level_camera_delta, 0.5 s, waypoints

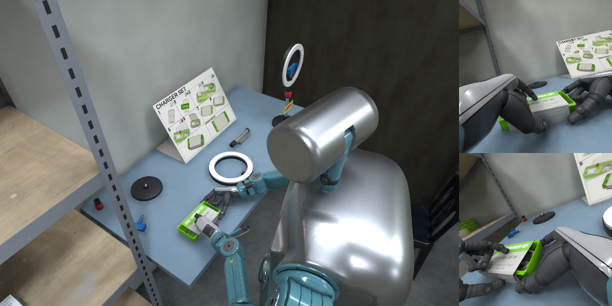R -88 1027 804, -53 39 -75, -81 0 58, 59, tips 16 -2 125, 16 100 125, 6 45 63. L -105 1008 737, -13 71 69, 82 47 -33, 31, tips 15 -16 124, 15 -80 125, 7 -44 70. Base. Camera 1037, -1 67 74, 100 1 0

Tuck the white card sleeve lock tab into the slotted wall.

R501501499500499500485t498509501i501485503m500500500 L502511498500500500482t500493500i500503500m500500497
